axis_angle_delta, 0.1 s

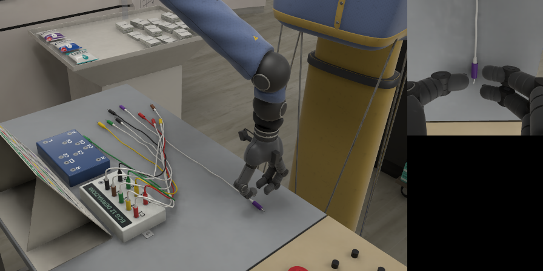R 552 96 50, 0 0 -100, -98 20 0, 16, tips 0 -20 159, 15 18 160, -15 18 160. Base. Camera 1382 607 836, -64 -55 -54, -67 75 3

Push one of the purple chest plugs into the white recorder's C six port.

position: -0.1 -0.9 -3.8; rotation: -0.17 -0.17 0.97 1.2; gripper: 1.6; thumb: 0.0 0.1 0.0; index: 0.0 -0.1 0.0; middle: 0.0 0.0 0.0
base: 0.0 0.0 0.0
